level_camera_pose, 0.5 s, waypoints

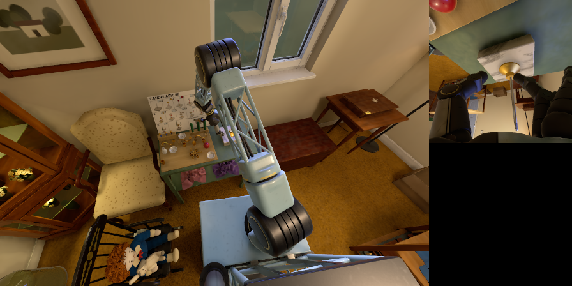R 59 841 724, 47 88 -2, 13 -4 99, 55, tips 0 -40 176, 30 125 157, 0 39 178, -30 123 159. Base. Head -7 54. Camera 1740, 0 81 58, 100 0 0
R515710431547588498513496599055t500500500i500500500m500500500r500500500 B500500500 E500500

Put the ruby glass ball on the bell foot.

R495711418530592474571497570059t500498500m500502500r500502498
